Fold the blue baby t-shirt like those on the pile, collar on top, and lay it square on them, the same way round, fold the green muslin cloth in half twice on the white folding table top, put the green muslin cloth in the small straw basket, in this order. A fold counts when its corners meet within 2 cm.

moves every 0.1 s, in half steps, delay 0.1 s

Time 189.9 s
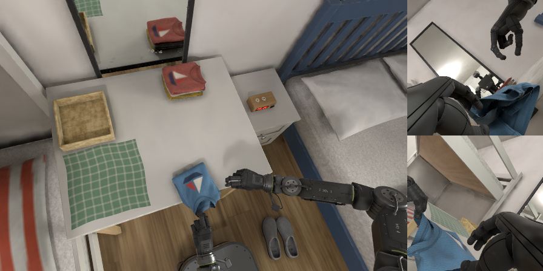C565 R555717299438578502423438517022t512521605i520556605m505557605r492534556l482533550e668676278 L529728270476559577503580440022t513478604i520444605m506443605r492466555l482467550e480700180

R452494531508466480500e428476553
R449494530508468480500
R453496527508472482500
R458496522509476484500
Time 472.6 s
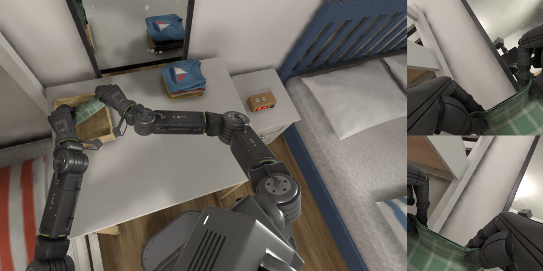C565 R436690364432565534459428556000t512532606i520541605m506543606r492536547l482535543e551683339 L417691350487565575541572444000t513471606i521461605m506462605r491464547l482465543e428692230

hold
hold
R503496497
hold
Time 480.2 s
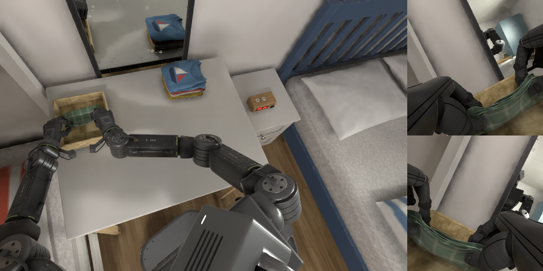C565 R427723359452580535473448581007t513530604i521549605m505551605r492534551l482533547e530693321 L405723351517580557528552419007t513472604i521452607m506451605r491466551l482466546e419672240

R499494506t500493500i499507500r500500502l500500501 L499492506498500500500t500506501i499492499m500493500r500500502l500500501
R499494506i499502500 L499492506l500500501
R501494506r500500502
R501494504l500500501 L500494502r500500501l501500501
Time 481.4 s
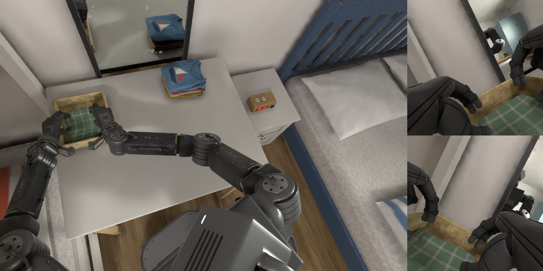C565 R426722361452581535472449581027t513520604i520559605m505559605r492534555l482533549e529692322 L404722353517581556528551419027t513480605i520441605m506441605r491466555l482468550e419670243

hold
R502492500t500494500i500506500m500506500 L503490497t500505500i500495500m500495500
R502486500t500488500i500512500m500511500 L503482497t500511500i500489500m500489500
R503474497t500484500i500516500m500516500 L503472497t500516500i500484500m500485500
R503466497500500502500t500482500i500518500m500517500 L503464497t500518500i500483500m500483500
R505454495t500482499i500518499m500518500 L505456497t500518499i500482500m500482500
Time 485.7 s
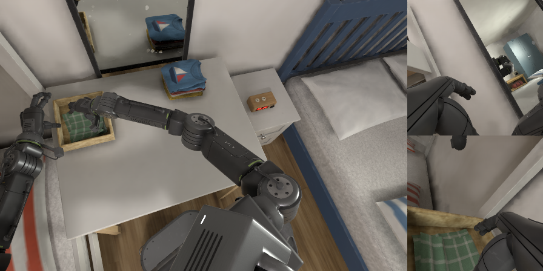C565 R417720357479598499410481540081t513490603i520588605m506589605r492534555l482533549e519673328 L407683344511569571524568431081t513511603i520411604m506410605r491466555l482468550e409662223

R496512499504494499500 L506496499
hold
hold
hold
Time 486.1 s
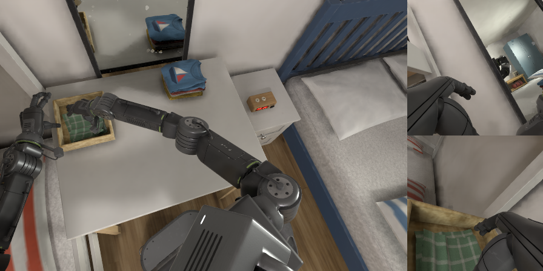C565 R415723358480598500408481535081t513490603i520588605m506589605r492534555l482533549e515672325 L407683344511569571524568431081t513511603i520411604m506410605r491466555l482468550e409662222

hold
hold
hold
R505498497
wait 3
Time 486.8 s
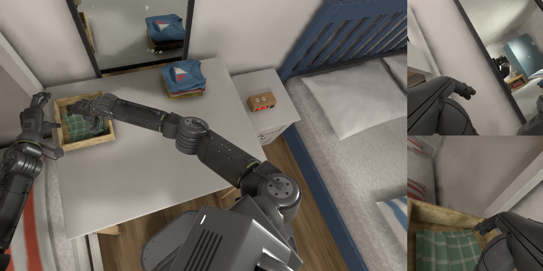C565 R415723358480598500408481535081t513490603i520588605m506589605r492534555l482533549e515672325 L407683344511569571524568431081t513511603i520411604m506410605r491466555l482468550e409662222

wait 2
R506502499
R506504499
R505508497
R505510497
R505512497
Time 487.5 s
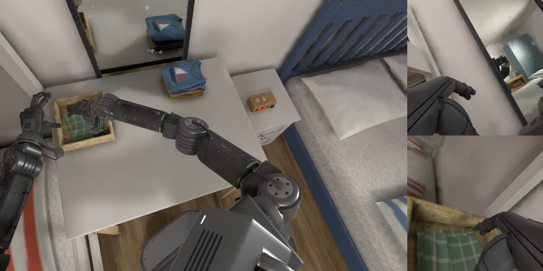C565 R415724358480598500408481535081t513490603i520588605m506589605r492534555l482533549e515673325 L407683344511569571524568431081t513511603i520411604m506410605r491466555l482468550e409662222

R508510498
R508510498
R509510496
R511510495
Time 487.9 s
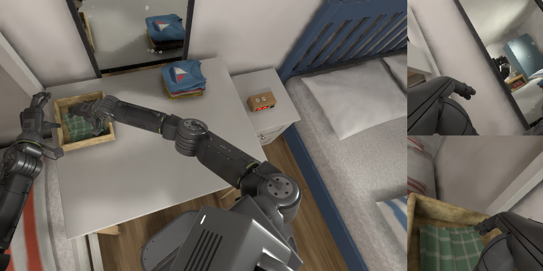C565 R416726357480598500408481535081t513490603i520588605m506589605r492534555l482533549e515674324 L407683344511569571524568431081t513511603i520411604m506410605r491466555l482468550e409662222

R511510495
R513510495
R515510495
R515508495
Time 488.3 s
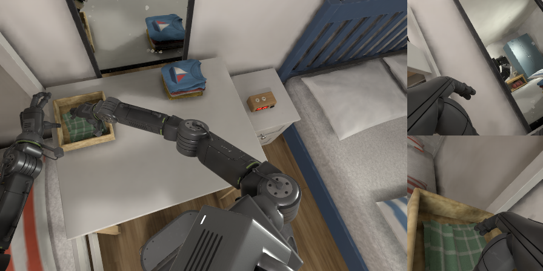C565 R417729357480598500408481535081t513490603i520588605m506589605r492534555l482533549e516675324 L407683344511569571524568431081t513511603i520411604m506410605r491466555l482468550e409662222

R515504495
R518504496
R519502494
R517502494
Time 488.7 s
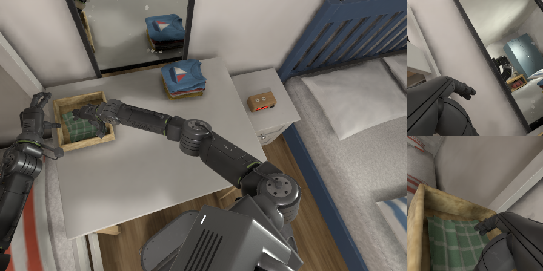C565 R419730357480598500408481535081t513490603i520588605m506589605r492534555l482533549e519677326 L407683344511569571524568431081t513511603i520411604m506410605r491466555l482468550e409662222

R516500496
R514500497
hold
R509500496
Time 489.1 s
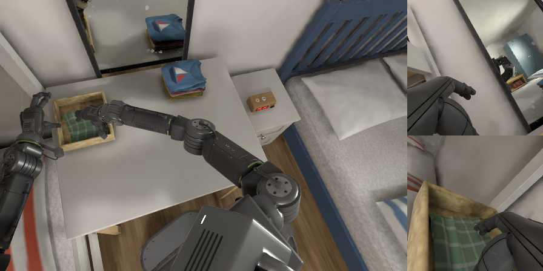C565 R421731356480598500408481535081t513490603i520588605m506589605r492534555l482533549e522678327 L407683344511569571524568431081t513511603i520411604m506410605r491466555l482468550e409662222

hold
R505498497
hold
hold
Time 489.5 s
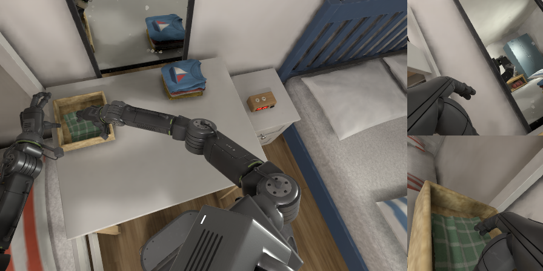C565 R422731356480598500408481535081t513490603i520588605m506589605r492534555l482533549e523679328 L407683344511569571524568431081t513511603i520411604m506410605r491466555l482468550e409662222

R502492500
R502486500
R502478498
R502472498
R502464500e501482512
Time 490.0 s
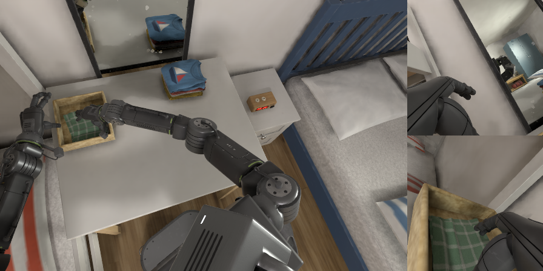C565 R421729356480598500408481535081t513490603i520588605m506589605r492534555l482533549e523678328 L407683344511569571524568431081t513511603i520411604m506410605r491466555l482468550e409662222

R502456500500502500500
R504452501498504498500
R506452501496506499500
R509456502494508499500
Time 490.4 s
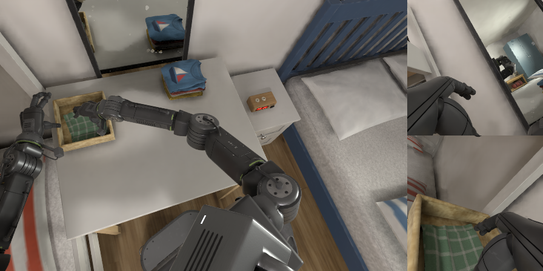C565 R421722356480598500409482536081t513490603i520588605m506589605r492534555l482533549e524676331 L407683344511569571524568431081t513511603i520411604m506410605r491466555l482468550e409662222

R509462502494508499500
R509470502495506497500
R508478500498504498500
R506486501498502498500
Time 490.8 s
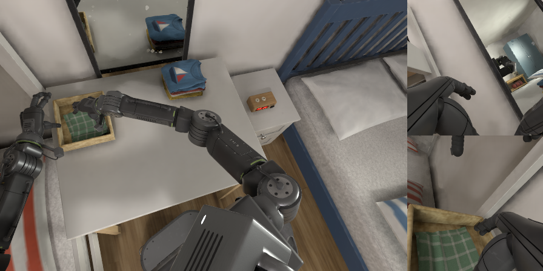C565 R422716356481598498410484541081t513490603i520588605m506589605r492534555l482533549e525674333 L407683344511569571524568431081t513511603i520411604m506410605r491466555l482468550e409662222

hold
hold
hold
R507490496500502502500
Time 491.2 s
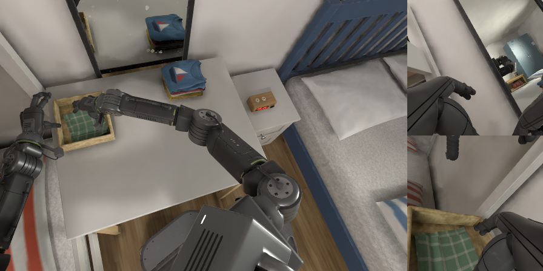C565 R423715357482598497410484541081t513490603i520588605m506589605r492534555l482533549e525673333 L407683344511569571524568431081t513511603i520411604m506410605r491466555l482468550e409662222

R515480495503502503500
R525466494503504505500
R536456494503504505500
R547446491504508509500
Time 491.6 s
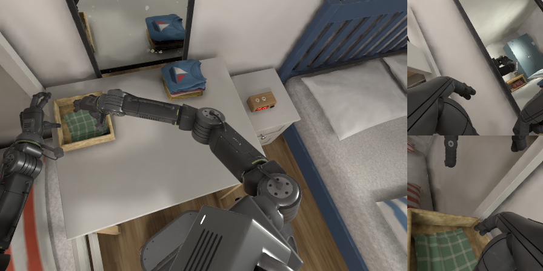C565 R425712356480598499411482543081t513490603i520588605m506589605r492534555l482533549e528673335 L407683344511569571524568431081t513511603i520411604m506410605r491466555l482468550e409662222

R561442488505510511500
R570442484503512514500e578508529
R578446482504514516500e584508526
R582452483504516516500
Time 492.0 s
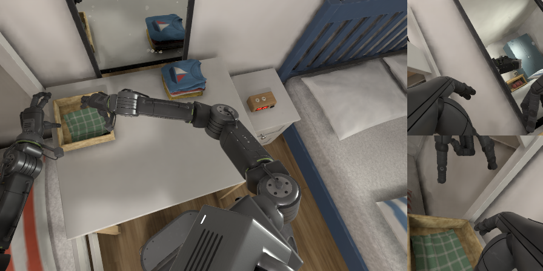C565 R434702355473596503415475547081t513490603i520588605m506589605r492534555l482533549e539675339 L407683344511569571524568431081t513511603i520411604m506410605r491466555l482468550e409662222

R584458483504518516500
R580466482502516516500
R570476484501514514500
R557484487501512512500
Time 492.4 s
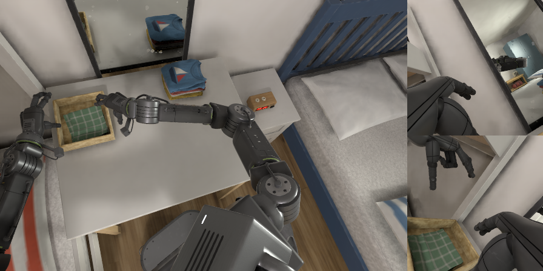C565 R447695352464593508423466555081t513490603i520588605m506589605r492534555l482533549e553677342 L407683344511569571524568431081t513511603i520411604m506410605r491466555l482468550e409662222

R541492491500510508500
R525494494
hold
hold
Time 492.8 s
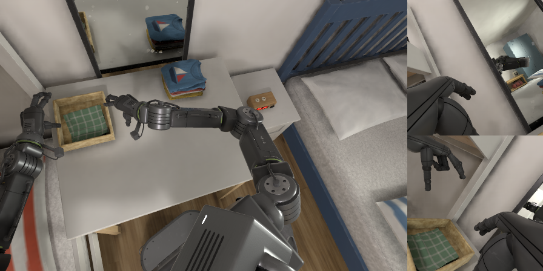C565 R453694351460591510428462558081t513490603i520588605m506589605r492534555l482533549e561679342 L407683344511569571524568431081t513511603i520411604m506410605r491466555l482468550e409662222

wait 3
R502500500
R500500500
hold
R500500498
hold
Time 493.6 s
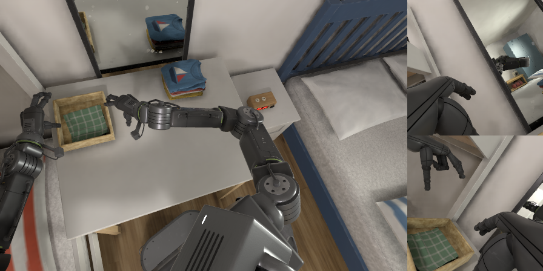C565 R453694351460591510428463558081t513490603i520588605m506589605r492534555l482533549e561679342 L407683344511569571524568431081t513511603i520411604m506410605r491466555l482468550e409662222

hold
hold
B497497500
B490488500
B480476500
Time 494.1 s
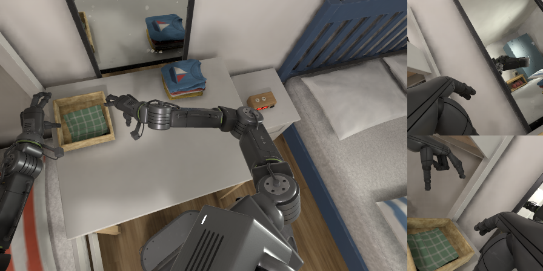C565 R453694351461591510428463558081t513490603i520588605m506589605r492534555l482533549e562679342 L407683344511569571524568431081t513511603i520411604m506410605r491466555l482468550e410662222

B471465500
B466458500
B464456500
R500500500 B466459500
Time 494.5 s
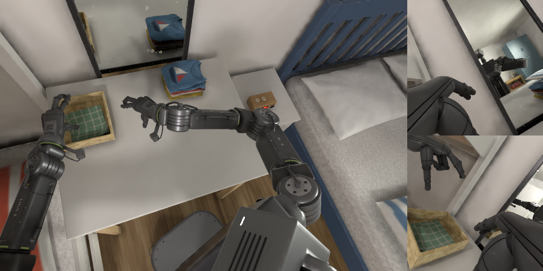C565 R467694350461591510428463558081t513490603i520588605m506589605r492534555l482533549e579679342 L421683344511569571524568431081t513511603i520411604m506410605r491466555l482468550e426662222

B472466500
B481477500
B491489500
hold
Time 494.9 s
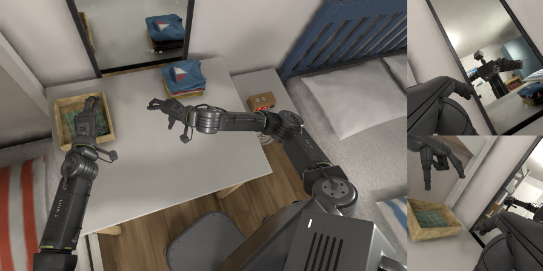C565 R489693350460591510428462558081t513490603i520588605m506589605r492534555l482533549e597679341 L443682344511569571524568431081t513511603i520411604m506410605r491466555l482468550e445662222

hold
hold
hold
hold
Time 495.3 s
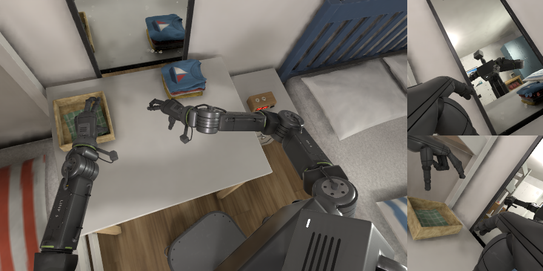C565 R489694350461591510428463558081t513490603i520588605m506589605r492534555l482533549e598679341 L443683344511569571524568431081t513511603i520411604m506410605r491466555l482468550e446662222

hold
hold
hold
hold
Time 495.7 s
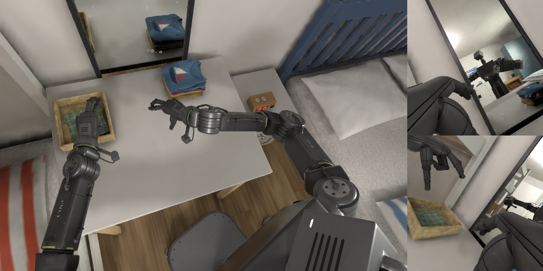C565 R490694350460591510428463558081t513490603i520588605m506589605r492534555l482533549e598679341 L444683343511569571524568431081t513511603i520411604m506410605r491466555l482468550e446662222

hold
hold
hold
hold
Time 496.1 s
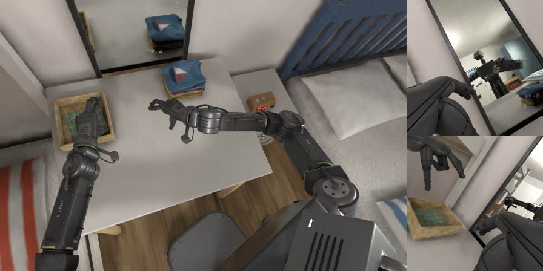C565 R490694350460591510428463558081t513490603i520588605m506589605r492534555l482533549e598679341 L444683343511569571524568431081t513511603i520411604m506410605r491466555l482468550e446662222

hold
hold
hold
hold
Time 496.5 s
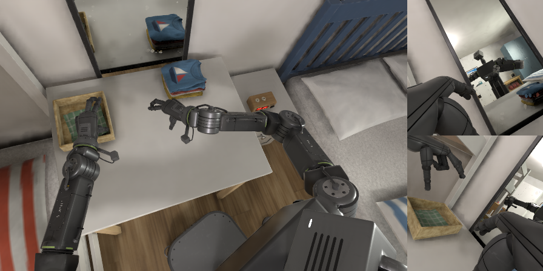C565 R490694350460591510428463558081t513490603i520588605m506589605r492534555l482533549e598679341 L444683343511569571524568431081t513511603i520411604m506410605r491466555l482468550e446662222

done
